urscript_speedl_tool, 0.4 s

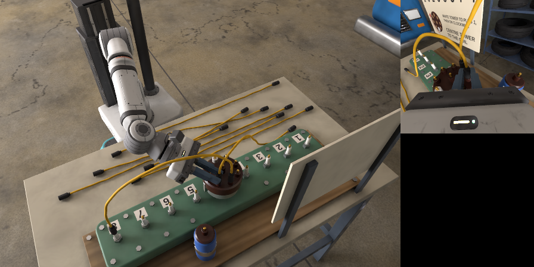R 23 680 440, 87 42 -27, -29 -1 -96, 15. Base. Camera 867, -2 76 65, 100 3 0

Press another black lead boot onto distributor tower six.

speedl(in_tool([-0.026, -0.001, 0.016, -0.01, -0.04, 0.00]), a=5)
rq_move(255)
set_base([0.000, 0.000, 0.000])
